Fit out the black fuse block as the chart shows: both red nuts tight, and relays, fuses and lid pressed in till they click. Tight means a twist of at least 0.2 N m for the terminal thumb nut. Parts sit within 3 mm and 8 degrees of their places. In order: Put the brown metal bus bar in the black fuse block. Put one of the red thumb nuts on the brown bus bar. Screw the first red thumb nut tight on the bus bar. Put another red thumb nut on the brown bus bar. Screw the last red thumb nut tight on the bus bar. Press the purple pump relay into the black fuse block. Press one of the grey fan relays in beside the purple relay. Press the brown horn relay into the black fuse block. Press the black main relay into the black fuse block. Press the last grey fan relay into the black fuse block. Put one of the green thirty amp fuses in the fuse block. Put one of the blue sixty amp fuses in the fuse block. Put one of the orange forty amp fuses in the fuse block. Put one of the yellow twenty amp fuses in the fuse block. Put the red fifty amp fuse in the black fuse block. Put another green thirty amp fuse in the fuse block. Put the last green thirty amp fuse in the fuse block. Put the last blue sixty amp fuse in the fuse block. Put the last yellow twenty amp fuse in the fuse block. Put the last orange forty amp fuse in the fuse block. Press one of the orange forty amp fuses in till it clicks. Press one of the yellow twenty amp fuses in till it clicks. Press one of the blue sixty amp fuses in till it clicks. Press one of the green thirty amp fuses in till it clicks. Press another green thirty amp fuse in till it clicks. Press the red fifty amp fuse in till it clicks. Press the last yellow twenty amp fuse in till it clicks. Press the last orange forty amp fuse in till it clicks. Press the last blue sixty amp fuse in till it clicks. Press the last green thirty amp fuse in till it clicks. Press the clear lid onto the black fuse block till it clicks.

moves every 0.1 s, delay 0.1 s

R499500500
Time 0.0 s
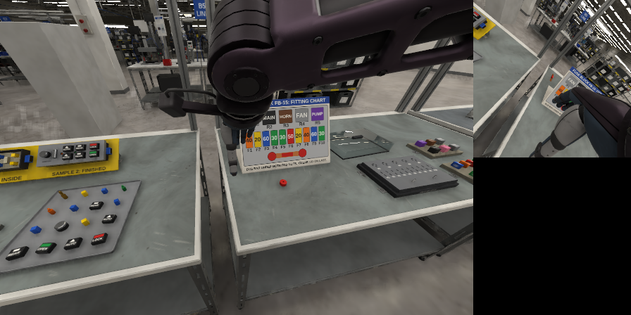C537 R496546315500600500497500600080t513490603i518589604m503590605r489590602l476588586e562492272 E498537

E490501
E466503
E432506
E400509
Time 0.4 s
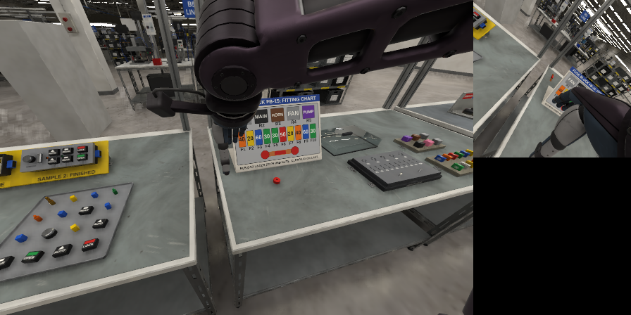C538 R486546314500600500485500599080t513490603i518589604m503590605r489590602l476588586e556492279 E491538

E379511
E375511
E387510
E414507
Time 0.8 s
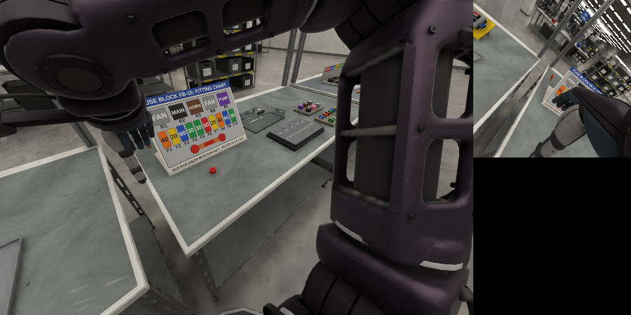C540 R445545298500600500438500578080t513490603i518589604m503590605r489590602l476588586e523491302 E461540

R499500498
hold
hold
hold
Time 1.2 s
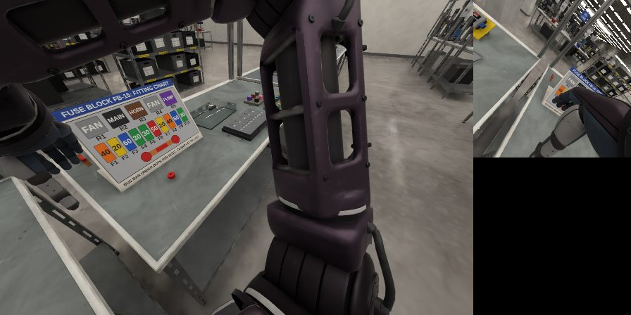C541 R434545288500600500425500567080t513490603i518589604m503590605r489590602l476588586e510491305 E451541

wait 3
Rt501500500i500501500
Rt520513502i501508497m500504499r500501500
Rt544538495i502516491m500514497r499508497l499502499
Rt550563479i504529480m500530489r498517492l496504497
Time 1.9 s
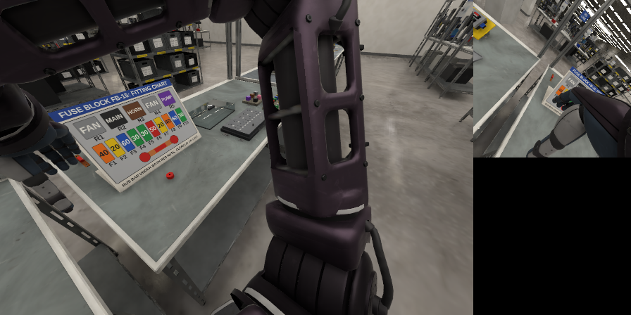C541 R434545287500600500425500566080t532501605i518595602m503594604r489592602l476588586e510491306 E451541

Rt527576463i504527479m500529487r497521488l493510492
Rt496565464i503517485m500521487r497522485l491515485
Rr498512491l493512488
Rt488516490m501506494r499508493l497505495
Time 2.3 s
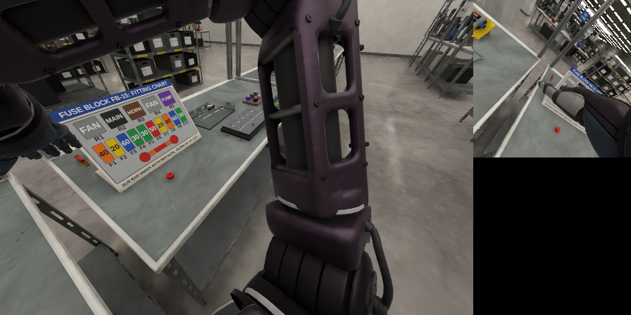C541 R434545287500600500425500566029t557580566i522619584m503624591r486617587l468600576e510491306 E451541

Rt491503501i501498502m500491507r499501499l499502498
Rt493495508i502490509m500451517r501472515l501489508
Rt487488513i502484513m501415496r504427507l506455512
Rt482484512i501479513m501420462r506416471l513432490
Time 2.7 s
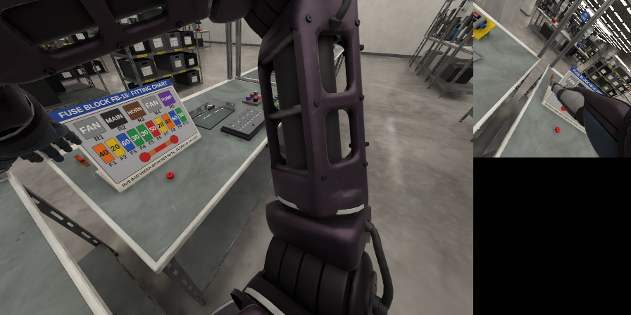C541 R434545287500600500425500566001t545579572i524608594m501578606r487589601l469587585e510491306 E451541

Rt483486509i501485508m503455449r505442449l512444465
Rt488493502i500492503m503489467l510474459
Rt495497500i500496501m499500487
Rt499498500i500498500m500500495r500501495
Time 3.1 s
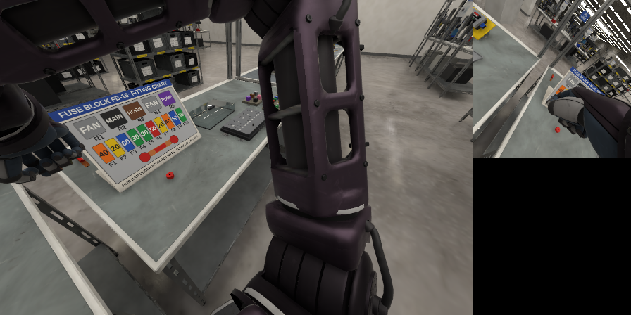C541 R434545287500600500425500566000t528567579i524590604m505534557r492531551l481531548e510491306 E451541

R499499499i501503498m499500497l500500497
R500495499t500499500i501504498e500495500
R500488499e500488500
R499481498i500504498e500481500
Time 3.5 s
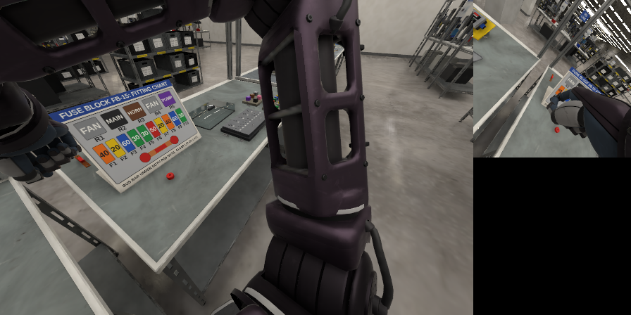C541 R434545288500600500425500566000t528565579i524588605m504534554r492532549l481531546e510491305 E451541

R499475498e500478499
R499472499e501477499
R500476499e501479500
R500479499e500480500
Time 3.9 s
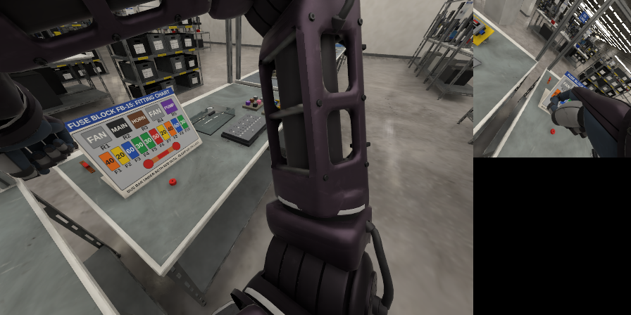C541 R434543287500600500425500566000t528565579i523588604m504534554r492532549l481531545e511491305 E451541

R499481499e500480500
R499481499e499480500
R499480498e500480500
R499480498e500480500
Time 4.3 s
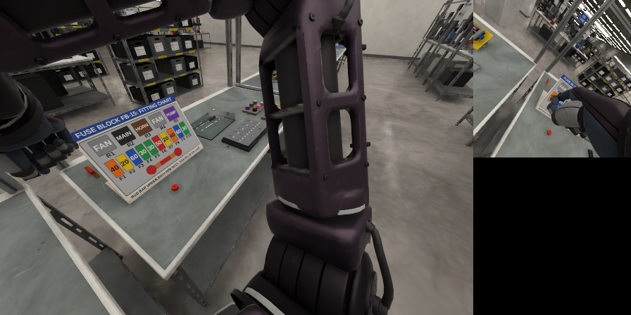C541 R434543287500600500425500566000t528565579i523588604m504534554r492532549l481531545e511491305 E451541

R500480499e500480500
R500482499e500480501
R499485499e498480501
R499492498e498486500
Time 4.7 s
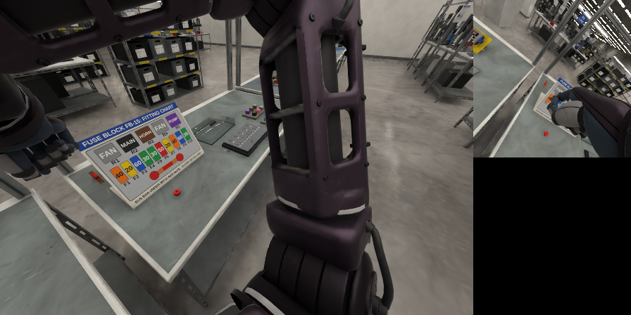C541 R434544288500600500425500566000t528565579i523588604m504534554r492532549l481531545e510491305 E451541

hold
hold
hold
hold
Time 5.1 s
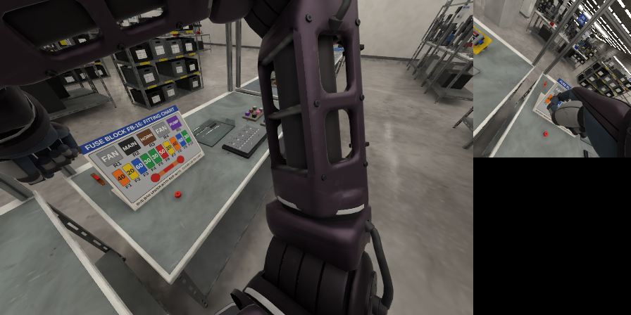C541 R434545287500600500425500566000t528565579i523588604m504534554r492532549l481531545e510491305 E451541

R499499499
B500500503
B501501510
B503502520
B504502530
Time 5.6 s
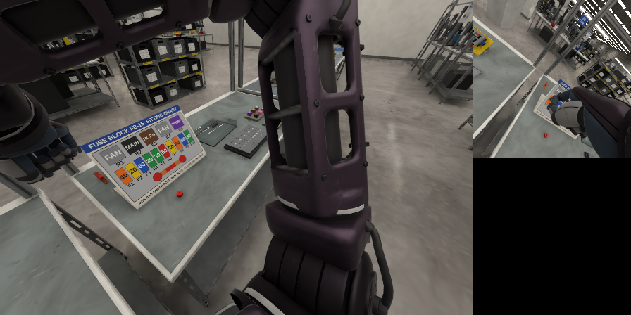C541 R433545287500600500425500566000t528565579i523588604m504534554r492532549l481531545e510491305 E451541

B504503540
B505504548
B507504556
B507504563
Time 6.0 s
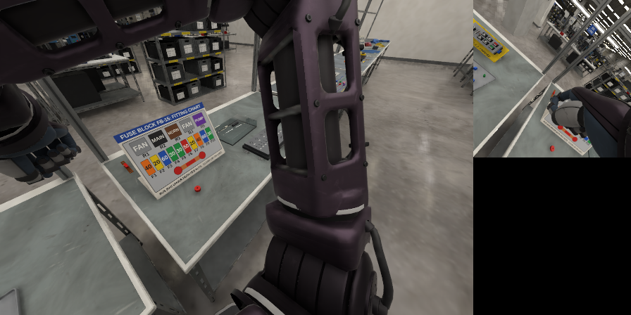C541 R433545287500600500425500566000t528565579i523588604m504534554r492532549l481531545e510491306 E451541

B508505569
B508506573
B509506576
B509506578
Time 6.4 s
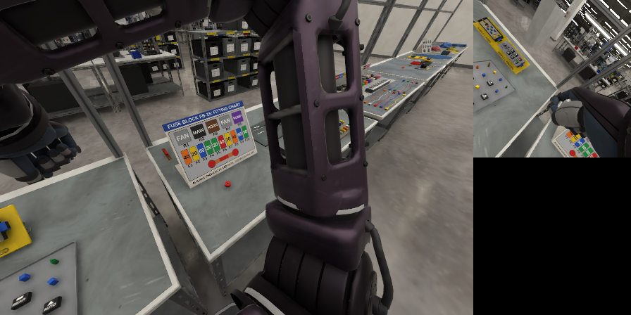C541 R433545287500600500425500566000t528565579i523588604m504534554r492532549l481531545e510491305 E451541

B509506578
B509507579
B509506576
B508505572
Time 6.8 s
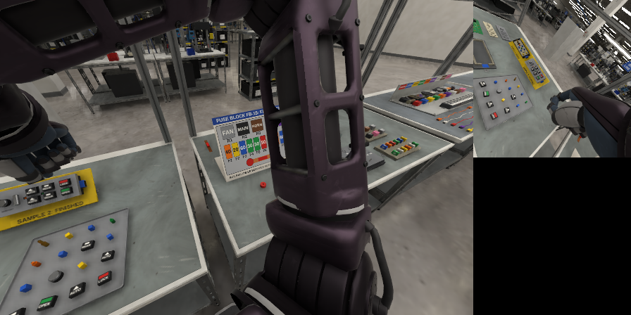C541 R434545287500600500425500566000t528565579i523588604m504534554r492532549l481531545e510491305 E451541

B507505568
B507505563
B507504555
B506504547
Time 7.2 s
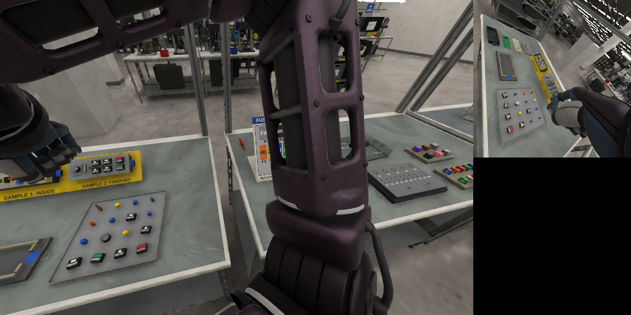C541 R434545287500600500425500566000t528565579i523588604m504534554r492532549l481531545e510491305 E451541

B504503539
B503502530
B502501520
B501501510
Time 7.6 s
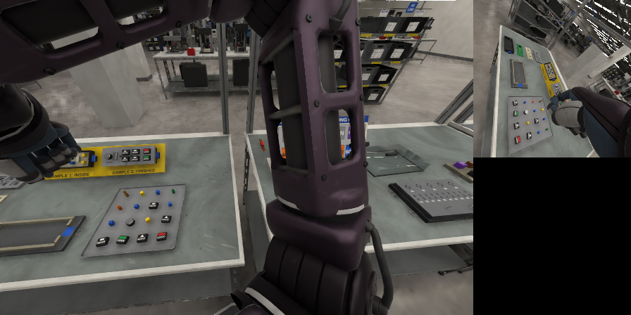C541 R434545287500600500425500566000t528565579i523588604m504534554r492532549l481531545e511491305 E451541

hold
hold
R500501501
R502507512500503500500
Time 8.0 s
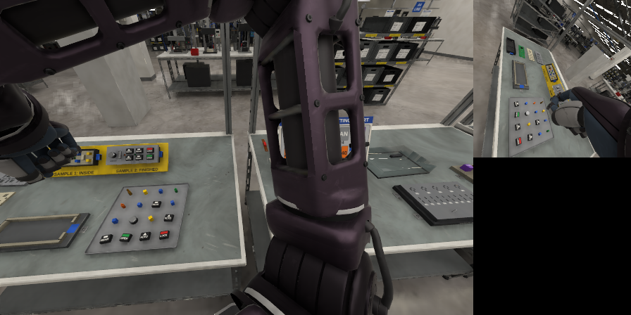C541 R434545288500600500425500566000t528565579i523588604m504534554r492532549l481531545e510491306 E451541

R505515525500505500500
R508521537500507500500
R510525544500509500500
R511527547501510500500e512516520
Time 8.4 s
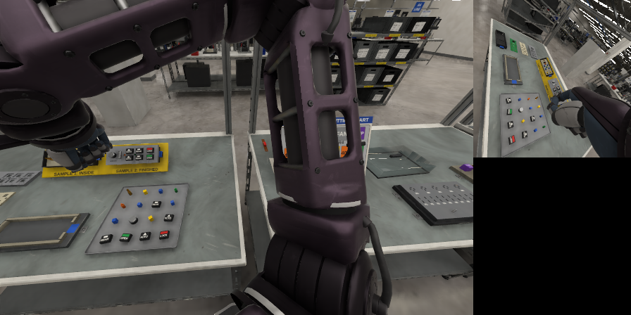C541 R437553303500600499432500574000t528565579i523588604m504534554r492532549l481531545e514497314 E451541

R511528547501510500500e512517519
R510527545500509500500e511518518
R510527546500509500500
R510526547501509500500
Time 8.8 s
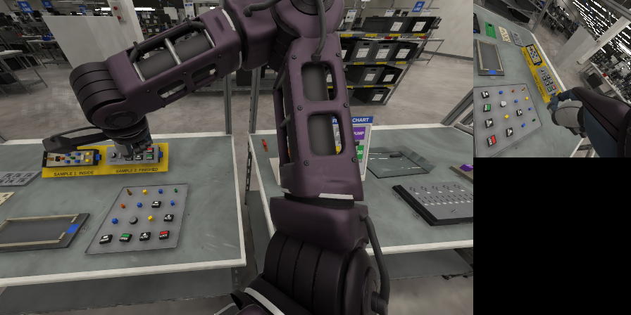C541 R442565323500600499443501582000t528565579i523588604m504534554r492532549l481531545e519505322 E451541

R512527548501510499500e510529522
R514528546501510499500e511530520
R515528545501510500500e511527516
R518526543502511499500e513528515
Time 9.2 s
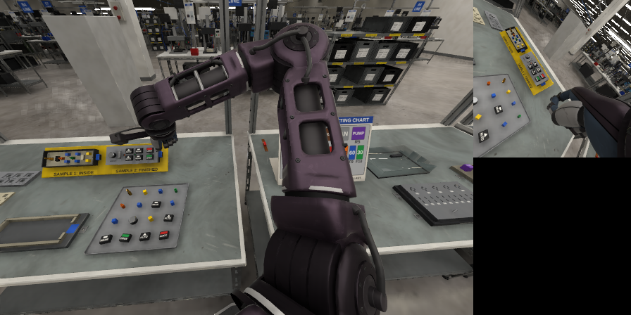C541 R448578344500600499456501590000t528565579i523588604m504534554r492532549l481531545e524516330 E451541

R522526542502512499500e514528513
R526527540502512498500e516525510
R530527538501512498500e517527509
R533526535502512497500e518526507
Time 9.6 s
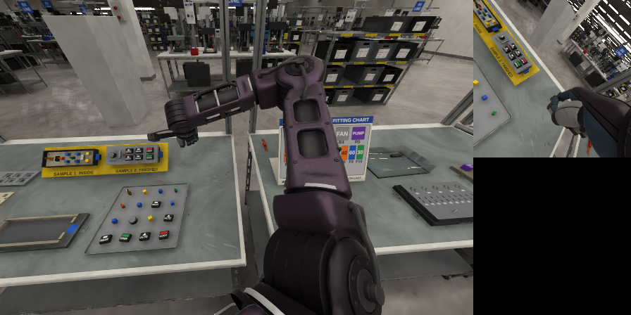C541 R459589362503600501473500596000t528565579i523588604m504534554r492532549l481531545e530528335 E451541

R536525532502512497500
R539524529502513496500e520524503
R541523527502513496500
R543523526503513496500
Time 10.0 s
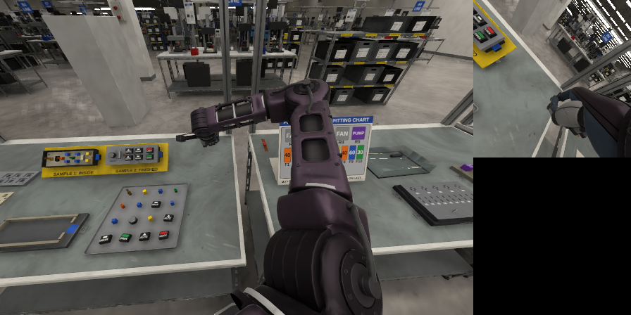C541 R476600376508600502491499600000t528565579i523588604m504534554r492532549l481531545e539538336 E451541

R543522525503512496500
R544523524502513495500
R543523524502513495500e513521499
R543523525502513496500
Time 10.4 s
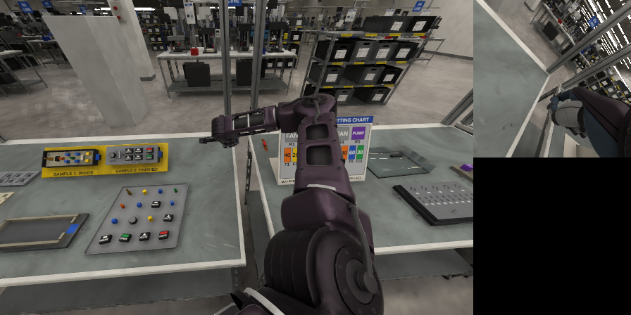C541 R495610387515599502510496599000t528565579i523588604m504534554r492532549l481531545e545546335 E451541

R544523526502513496500
R543522525502513496500e504515500
R543522525503513495500
R544523525503512495500
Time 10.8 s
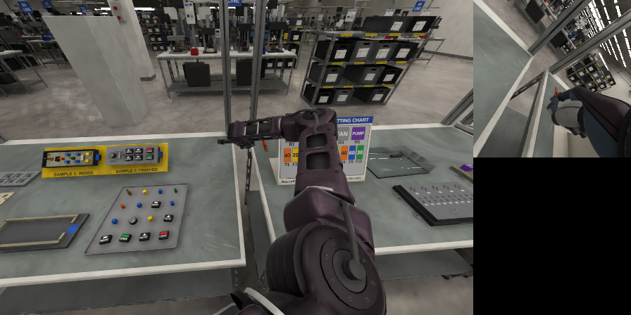C541 R514621399522598501529492595000t528565579i523588604m504534554r492532549l481531545e547553335 E451541

R542523525502511496500
R539524526502507495500e488520503
R535526527502501494500
R529526525502494493500
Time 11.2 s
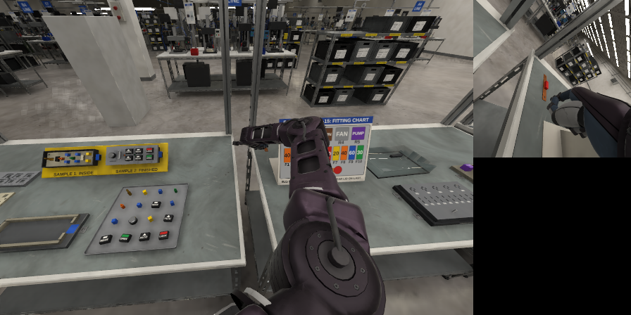C541 R532632410529596500538488592000t528565579i523588604m504534554r492532549l481531545e542560336 E451541

R522522523502490494500
R517515518501490495500
R513508513501492496500
R507503507501495498500
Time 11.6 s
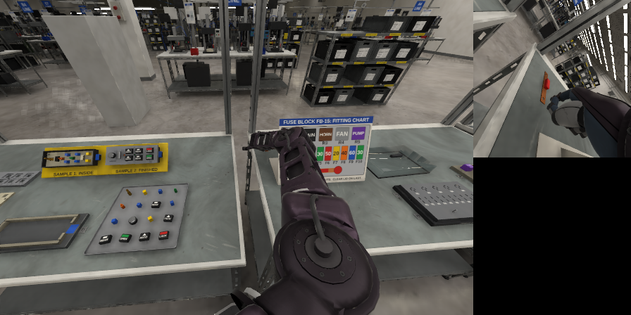C541 R541639419536593506525484596000t528565579i523588604m504534554r492532549l481531545e537567337 E451541

hold
hold
R499499498
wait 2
R499499497
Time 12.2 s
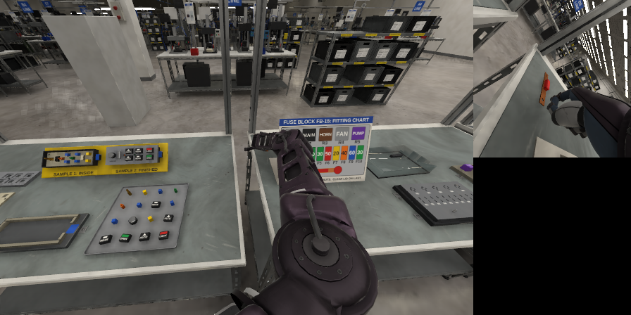C541 R542640420536593507523484596000t528565579i523588604m504534554r492532549l481531545e536568337 E451541

hold
hold
hold
R497505501
R496510503
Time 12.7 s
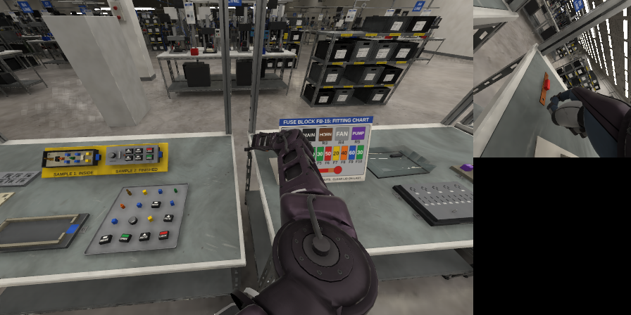C541 R542640419536593507524484596000t528565579i523588604m504534554r492532549l481531545e535569337 E451541

R497511502
R498508500
R500506498
R499505497
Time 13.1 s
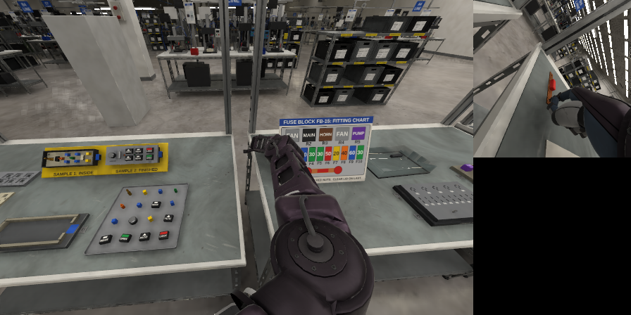C541 R541644421536593507524484596000t528565579i523588604m504534554r492532549l481531545e531574337 E451541

R496503494500501500500
R491501490500503501500i501503498
R488500488499504502500i502502498
R487500487499505503500i502502498
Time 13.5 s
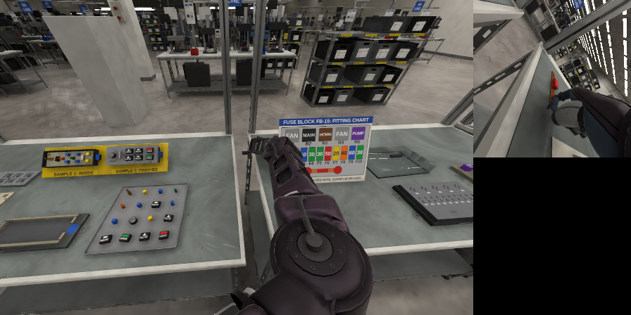C541 R538646419536593506526484595000t528565579i523592603m504534554r492532549l481531545e532572337 E451541

R485500485499506504500i503501497
R484500483499508504500
R485499479499510505500i502497498
R487498476499511506500i501499498
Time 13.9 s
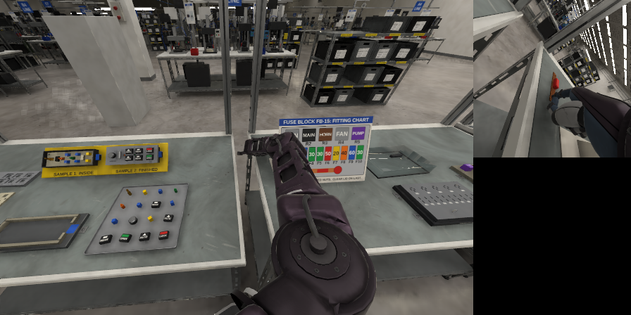C541 R532646413531595502537486592000t528565579i525594600m504534554r492532549l481531545e534569337 E451541

R491498475500512507500i501500498
R495499475500513507500i500501500
R498498475500511507500i499499502
R499498475500508506500
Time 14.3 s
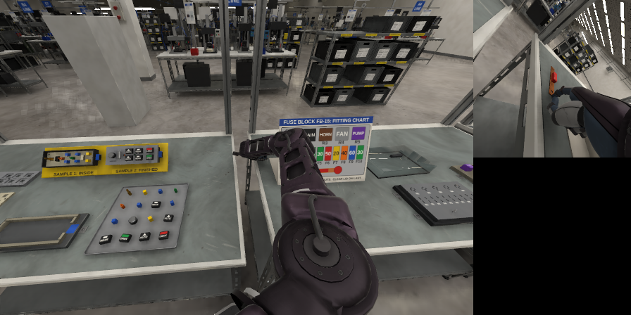C541 R528645402521598498554490584000t528565579i526594599m504534554r492532549l481531545e540565336 E451541

R500498472500506505500i499497502
R501498469500505505500i499498502
R501498468500505505500i499499501
R501499466500506506500i500501501
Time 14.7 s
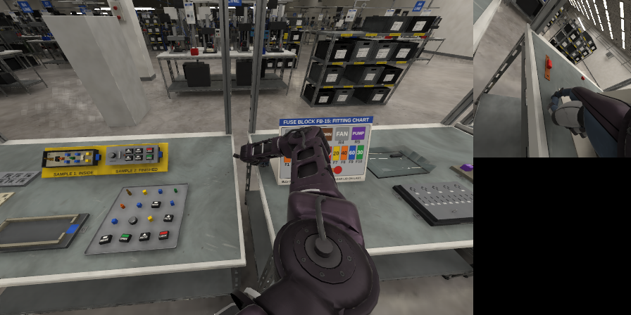C541 R528645390513599497562494578000t528565579i524592602m504534554r492532549l481531545e550563334 E451541

R501499466500504506500i500501500
R502498465499501506500
R504498464498498506500
R505498464497496507500
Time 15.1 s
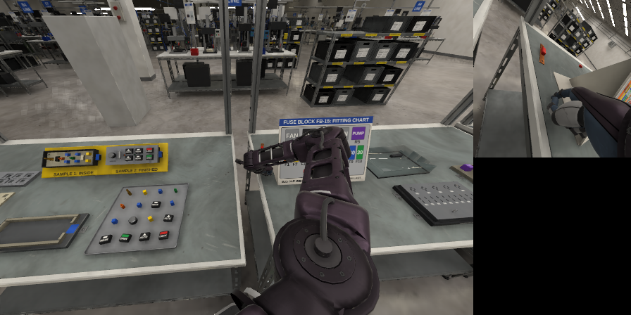C541 R529644376504600496565500576000t528565579i524592602m504534554r492532549l481531545e560561328 E451541

R506497465497494507500
R506497465497493507500
R505498464497494507500
R505498464497494506500
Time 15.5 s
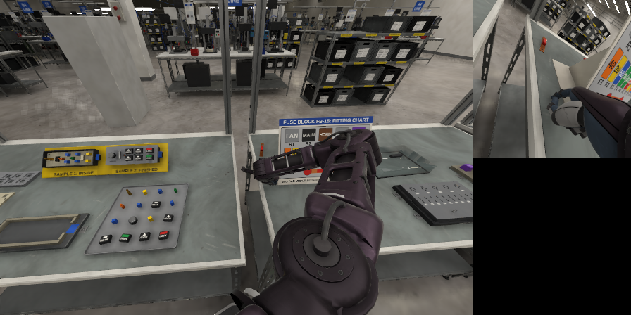C541 R531643360494600493558510581000t528565579i524593602m504534554r492532549l481531545e572558320 E451541

R506498465497493505500e522496477
R508499465498493504500
R511499466499493503500
R515500467500493502500
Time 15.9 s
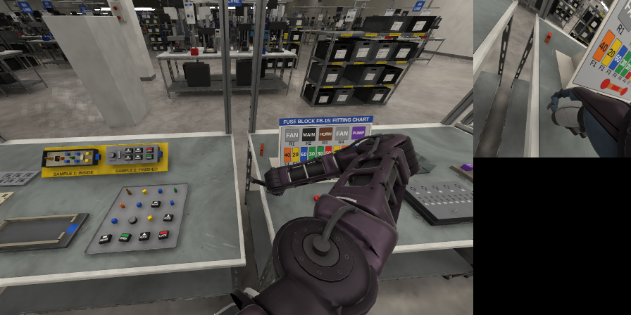C541 R534642345488599489548516586000t528565579i524593602m504534554r492532549l481531545e581555311 E451541

R518500469500493502500
R521500471500493502500e520489469
R521500475500494501500e517491470
R518498480500496501500
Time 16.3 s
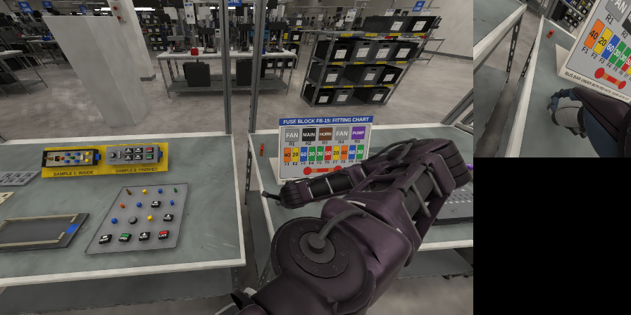C541 R542642332486598488539517591000t528565579i524593602m504534554r492532549l481531545e588551298 E451541

R510488489
R503477497499499500500
R499472500
R498475500500500500500
